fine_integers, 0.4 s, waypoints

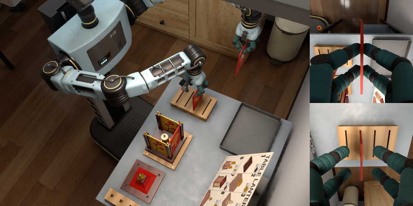R 477 113 206, 0 -1 -100, -99 -15 0, 31, tips 19 -24 131, 19 24 131, -19 24 131, -19 -24 131. L 566 333 317, 0 0 -100, 99 16 0, 0, tips 19 7 130, 19 -6 130, -19 -6 130, -19 7 130. Base. Camera 889 -453 1317, -39 32 -86, 77 63 -11
47705,11268,20591,23786,-20430,75,3132,1855,-2384,13096,1857,2369,13082,-1857,2408,13080,-1857,-2391,13074,56561,33285,31728,20305,23940,15,0,1856,693,13008,1857,-618,13008,-1857,-601,12999,-1857,715,13014,0,0,0

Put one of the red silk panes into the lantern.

47354,13288,18078,23789,-20435,60,2221,1855,-1733,13098,1857,1839,13083,-1857,1878,13080,-1857,-1861,13075,56579,33293,31730,20304,23937,7,0,1856,-1310,11900,1857,2380,10908,-1857,2300,10881,-1857,-2374,10882,-16,8,0
